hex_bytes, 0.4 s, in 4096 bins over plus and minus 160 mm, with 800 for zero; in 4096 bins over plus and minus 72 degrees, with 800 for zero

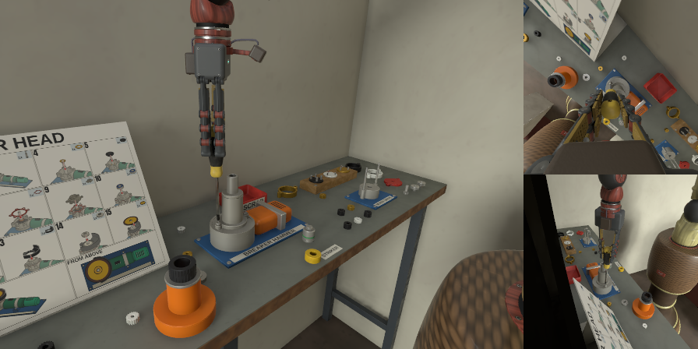R -85 172 611, 0 100 0, 2 0 100, 31. Camera 411, 1 36 93, 100 -3 0

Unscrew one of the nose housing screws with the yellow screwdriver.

7F582D7FC802800DA5D5B
